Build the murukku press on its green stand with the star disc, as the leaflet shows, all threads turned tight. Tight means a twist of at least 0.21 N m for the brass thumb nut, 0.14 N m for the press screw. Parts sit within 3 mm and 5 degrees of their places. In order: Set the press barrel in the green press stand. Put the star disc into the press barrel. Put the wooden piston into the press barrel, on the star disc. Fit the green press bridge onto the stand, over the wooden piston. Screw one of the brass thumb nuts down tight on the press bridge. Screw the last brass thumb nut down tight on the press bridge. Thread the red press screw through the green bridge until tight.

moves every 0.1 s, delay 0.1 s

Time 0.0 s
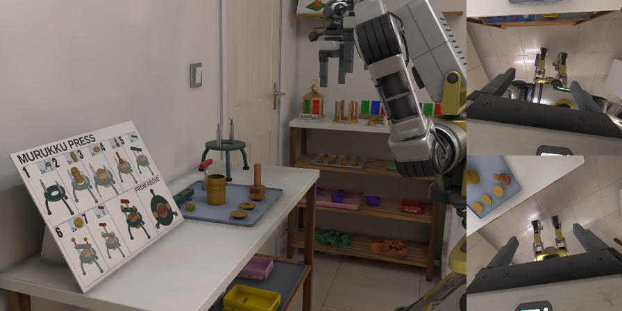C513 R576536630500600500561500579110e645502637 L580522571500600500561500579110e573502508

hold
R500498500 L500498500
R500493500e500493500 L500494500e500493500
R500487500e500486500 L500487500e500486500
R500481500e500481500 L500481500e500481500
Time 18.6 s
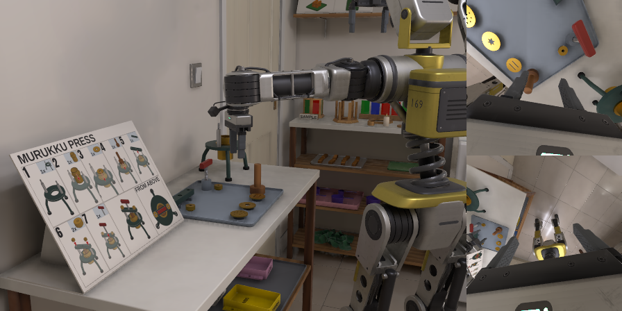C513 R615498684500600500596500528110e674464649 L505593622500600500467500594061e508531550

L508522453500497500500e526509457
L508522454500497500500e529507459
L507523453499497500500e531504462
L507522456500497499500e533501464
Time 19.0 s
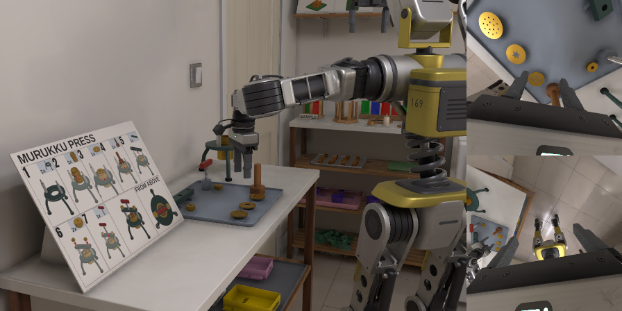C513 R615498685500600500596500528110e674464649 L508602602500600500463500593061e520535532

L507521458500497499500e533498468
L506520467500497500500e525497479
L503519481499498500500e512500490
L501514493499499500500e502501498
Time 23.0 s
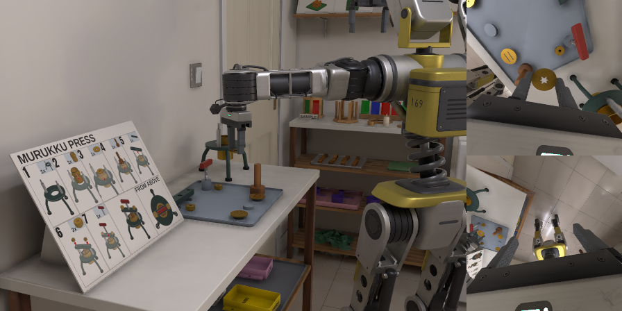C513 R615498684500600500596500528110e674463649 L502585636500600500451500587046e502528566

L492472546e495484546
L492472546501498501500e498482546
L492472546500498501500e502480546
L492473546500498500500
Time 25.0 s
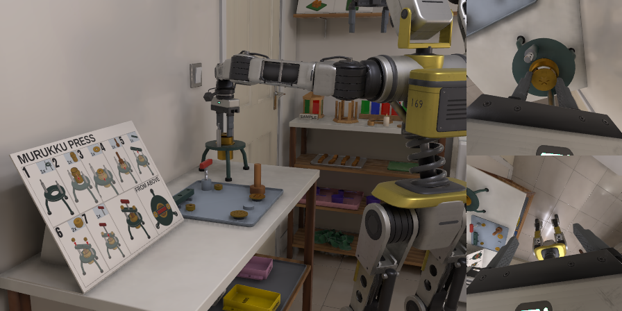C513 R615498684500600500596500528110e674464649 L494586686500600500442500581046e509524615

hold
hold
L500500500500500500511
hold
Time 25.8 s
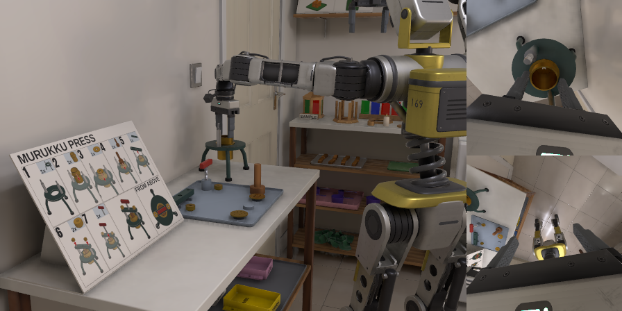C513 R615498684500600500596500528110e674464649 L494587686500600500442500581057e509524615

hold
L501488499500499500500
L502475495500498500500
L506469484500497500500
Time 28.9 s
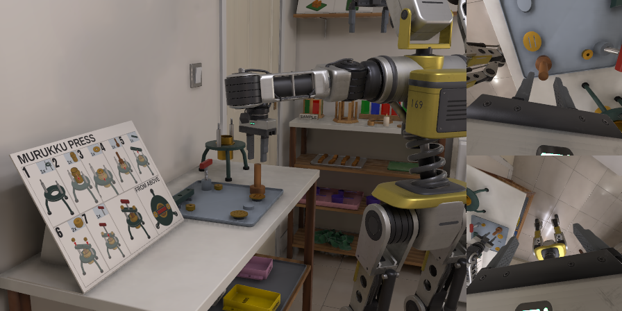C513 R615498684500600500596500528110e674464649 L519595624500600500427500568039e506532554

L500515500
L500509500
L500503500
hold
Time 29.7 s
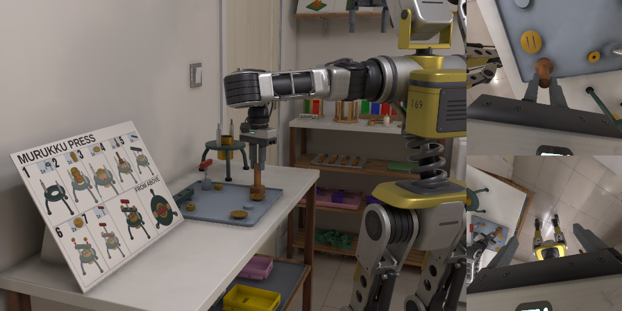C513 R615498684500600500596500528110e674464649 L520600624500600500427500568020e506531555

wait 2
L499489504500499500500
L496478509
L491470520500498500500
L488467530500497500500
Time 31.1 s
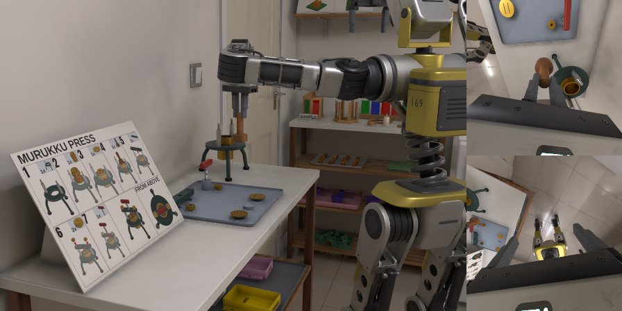C513 R615498685500600500596500528110e674463649 L505562660501600500421501561020e502518589

L485464537500497501500
L485465537500498500500
L484467538500498500500
L483474537500497501500
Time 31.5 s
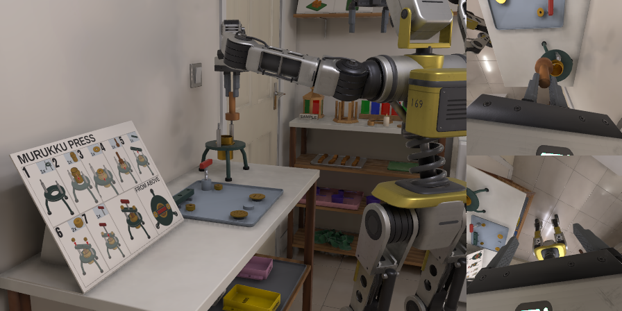C513 R615498684500600500596500528110e674464649 L498546676501600500419501558020e508509607

L487501531500497501500
L490529522501497501500
L493545511501497501500
L497545503500497500500
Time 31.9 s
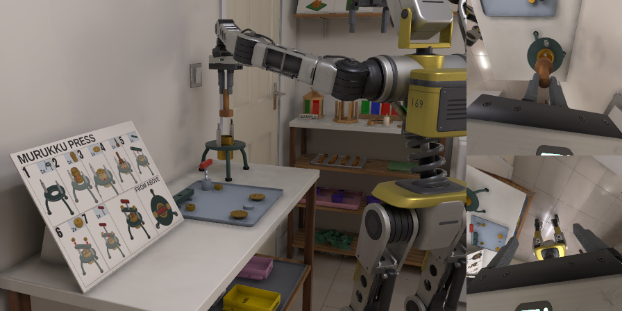C513 R615498685500600500596500528110e674464649 L494554686500600500416500555020e512512617

L499536500500498500500
L500525500
L500513500500499500500
hold
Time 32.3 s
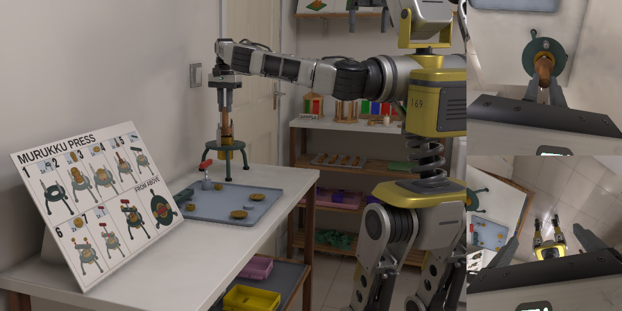C513 R615498684500600500596500528110e674464649 L494566686500600500415500553020e510517616

hold
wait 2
L500502500
L499505500
L499509500
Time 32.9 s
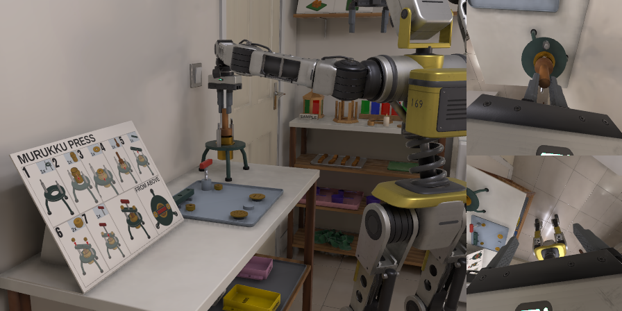C513 R615498684500600500596500528110e674464649 L494567686500600500415500553020e510517616

L499513500
L500520500
L500525500
L500528500
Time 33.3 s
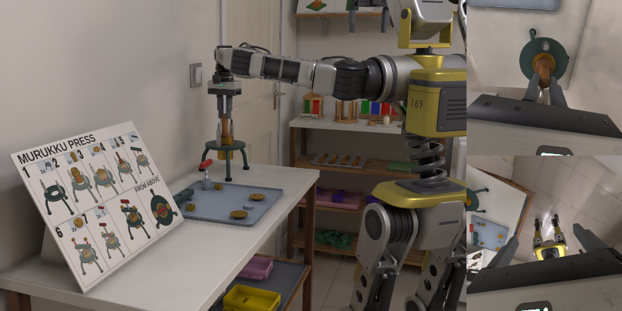C513 R615498684500600500596500528110e674464649 L494573686500600500415500553020e509520616

L500528500
L500524500e500505500
L500517500
L500508500
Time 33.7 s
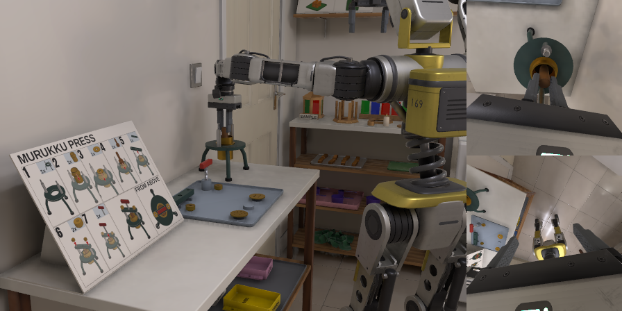C513 R615498684500600500596500528110e674464649 L494585686500600500415500553020e509523616

hold
hold
L500500500500500500515
hold
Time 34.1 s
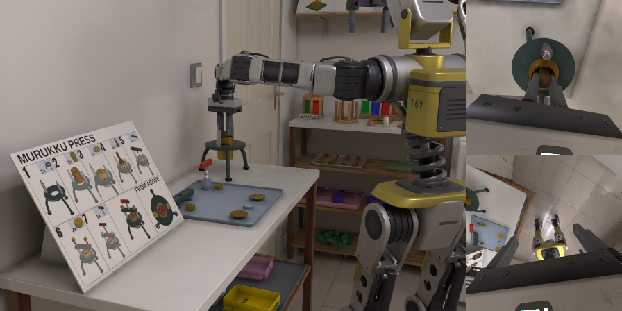C513 R615498684500600500596500528110e674464649 L494586686500600500415500553020e509524616

hold
hold
L500498500
L500488500500499500500
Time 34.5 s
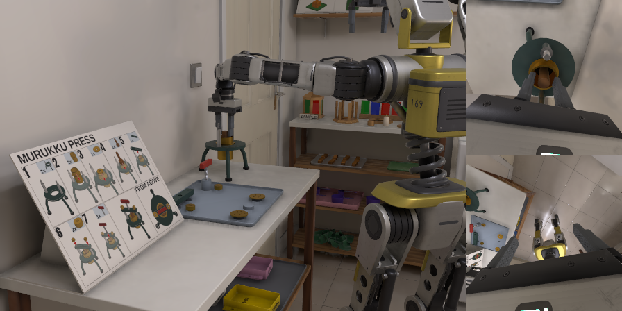C513 R615498684500600500596500528110e674464649 L494586686500600500415500553035e509523616

L500475500
L500461499500498500500
L498454495500498500500
L493459482500498500500
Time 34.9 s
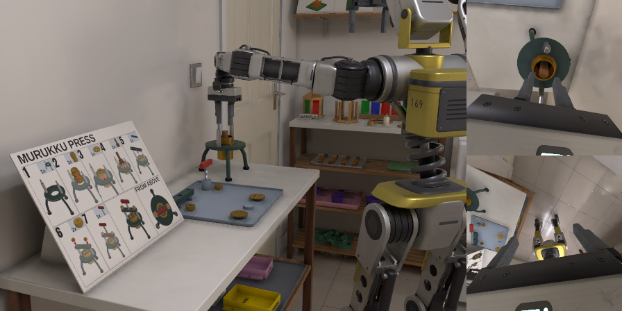C513 R615498685500600500596500528110e674464649 L493571685500600500414500550035e509518615

L488471469500498500500
L483492460500497500500
L481511456
L481523455499498500500
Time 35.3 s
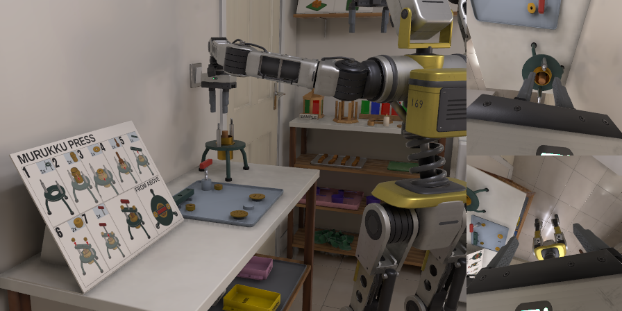C513 R615498684500600500596500528110e674464649 L487566669500600500412500548035e504518599

L482526455500498500500
L483526456500497500500
L482526456
L482527456499498500500
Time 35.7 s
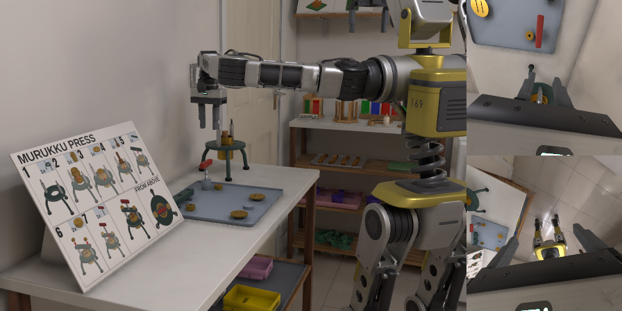C513 R615498684500600500596500528110e674464649 L479577650500600500410500545035e501524581

L482526456500498500500
L482526456500497500500
L482526456
L482526456500498500500
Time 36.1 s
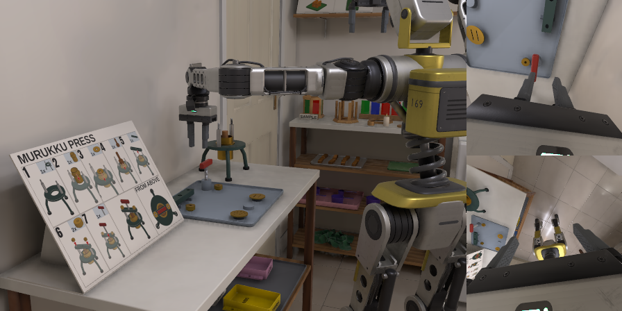C513 R615498684500600500596500528110e674464649 L471588631500600500409500541035e502529566

L482526457500498500500
L482526457500497500500
L483526456
L483524458500498500500e508505482
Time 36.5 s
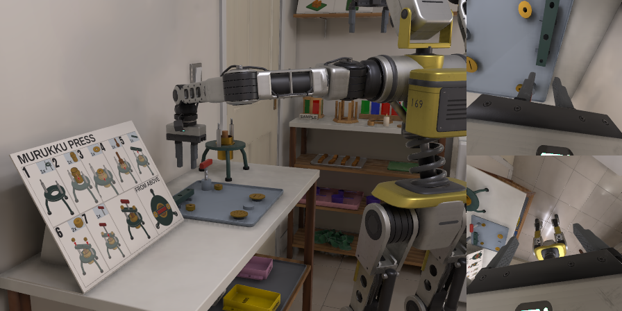C513 R615498684500600500596500528110e674464649 L464600612500600500408500538035e506530555

L485523463500497500500e506506486
L490521476
L495519488499499500500
L498511496
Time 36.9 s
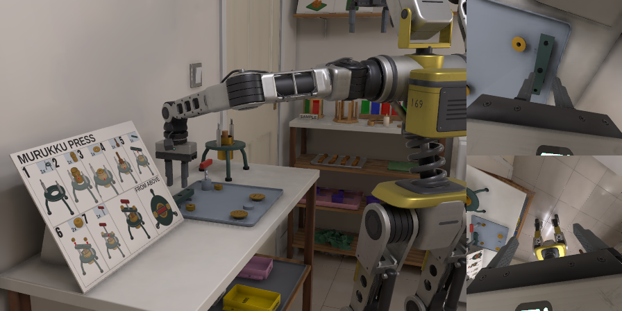C513 R615498684500600500596500528110e674464649 L459609601500600500407500536035e507532552

hold
L500500500
hold
L501501500
L505507498
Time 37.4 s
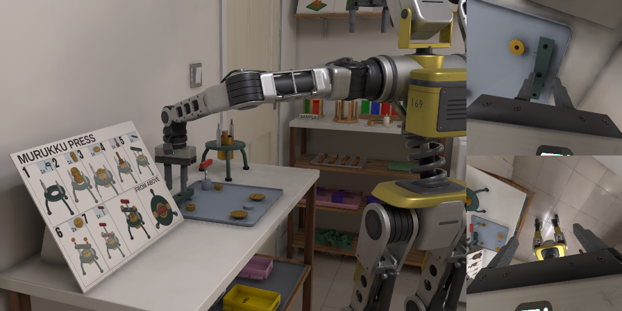C513 R615498684500600500596500528110e674464649 L459610601500600500407500536035e507532552

L508513496
L507516497
L503515499
L500509500
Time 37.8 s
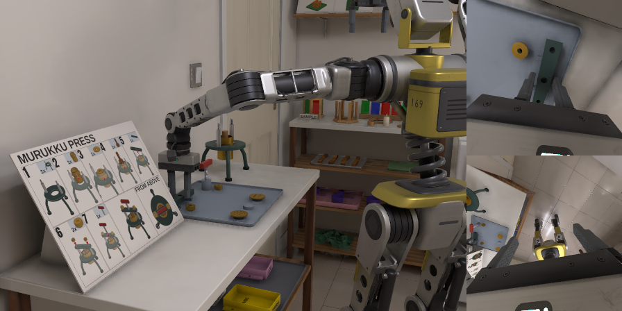C513 R615498684500600500596500528110e674464649 L462616600500600500407500536035e507532552

hold
hold
L500500500500501500464
hold
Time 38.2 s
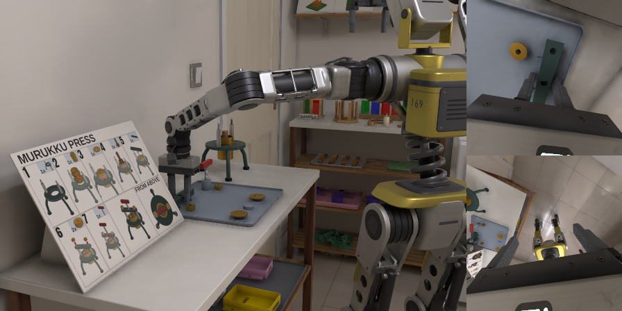C513 R615498684500600500596500528110e674464649 L462617600500600500407500536035e507532552

L500500500500500500500
hold
hold
hold
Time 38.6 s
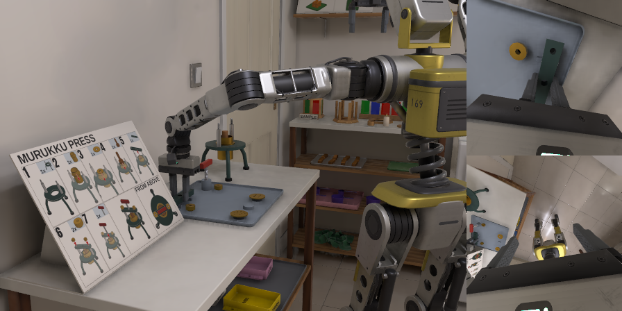C513 R615498684500600500596500528110e674464649 L462617600500600500407500536025e507532552

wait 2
L500488500
L501474501
L502460506
L505452511e503503494
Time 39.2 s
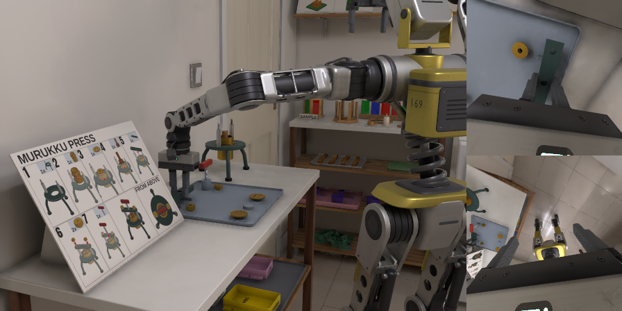C513 R614498684500600500596500528110e674464649 L462610600500600500407500536026e508531549

L508452520500501500500
L510455528
L513462536
L515468542
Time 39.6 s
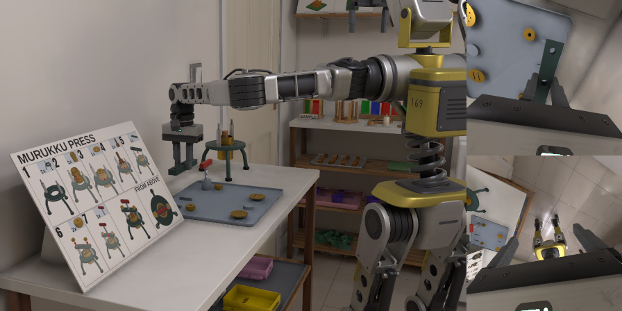C513 R615498684500600500596500528110e674463649 L465590609500600500407500537026e507531552

L517472545500501500500
L518474545
L518475545
L517475546
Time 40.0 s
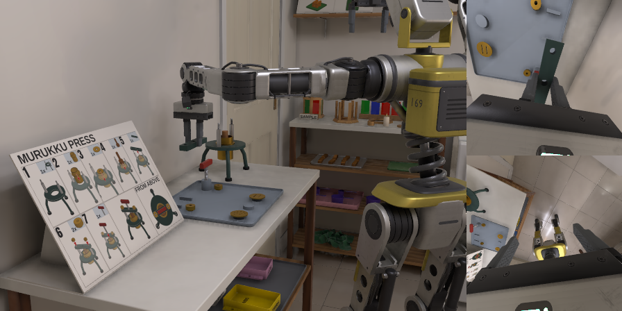C513 R615498684500600500596500528110e674463649 L473579628500600499407500538026e503528565

L517475546501501500500
L517475545
L517475545e499485541
L517475545
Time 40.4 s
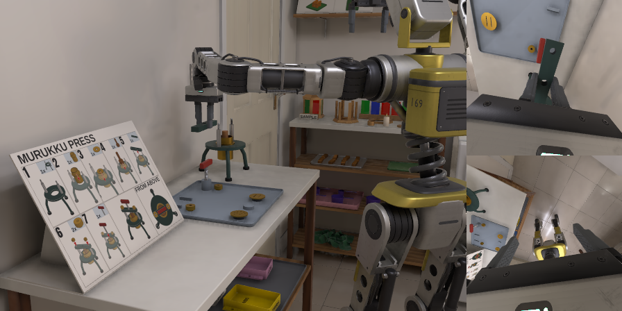C513 R615498684500600500596500528110e674463649 L480569648500600500408500538026e501523582

L517474545
L518475545500501500500
L518475546
L517478545
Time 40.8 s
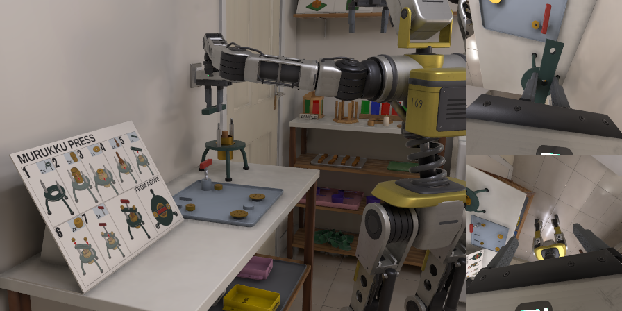C513 R615498684500600500596500528110e674463649 L487558668500600500408500539026e504516601

L516490543
L515506538500501500500
L509526524
L503538509
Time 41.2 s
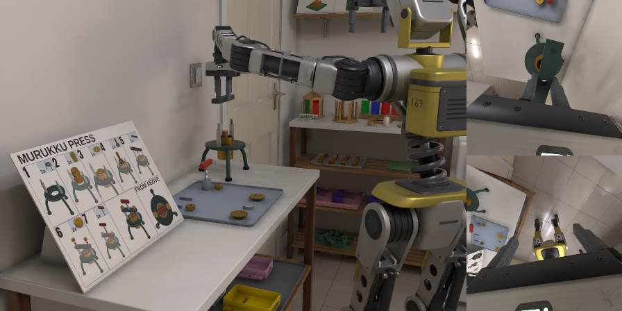C513 R615498685500600500596500528110e674463649 L494557685500600500408500540026e511516617

L499536500501500500500
L499525499
L500512499
hold
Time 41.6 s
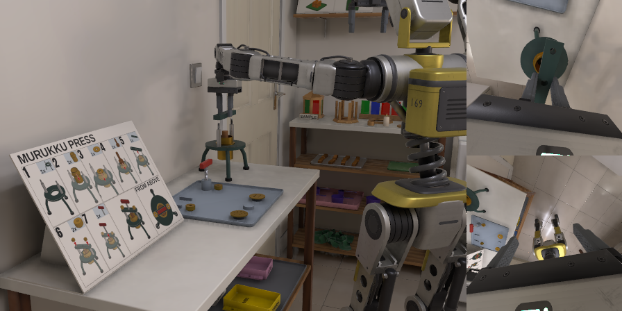C513 R615498684500600500596500528110e674463649 L494571686500600500408500540026e509521615

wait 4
L501498500
hold
hold
hold
L500500499
L500502499
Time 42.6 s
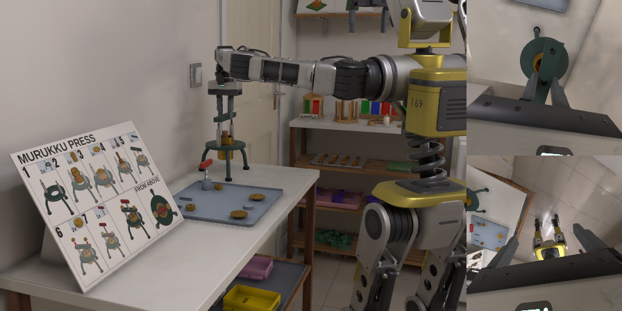C513 R615498685500600500596500528110e674463649 L494571686500600500408500540026e509521615

L500504500
L500504500
hold
hold
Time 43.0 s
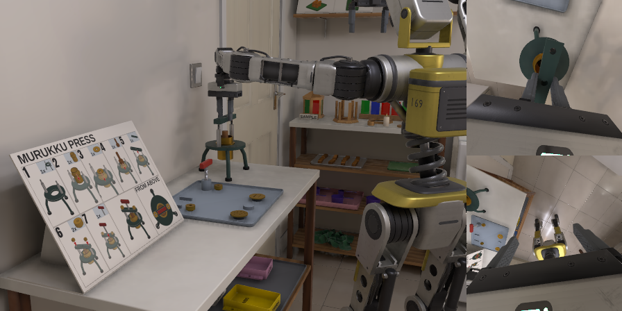C513 R615498685500600500596500528110e674463649 L494573686500600500408500540026e509522615

L501499500
hold
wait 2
L500504500
L500510500e500500499
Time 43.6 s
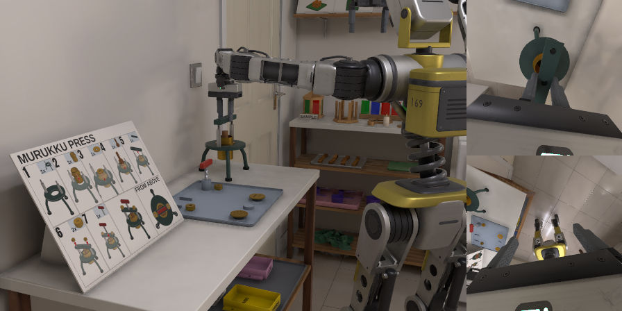C513 R615498685500600500596500528110e674463649 L494573686500600500408500540026e509522615

L500511499
L500507500
L500504500
hold
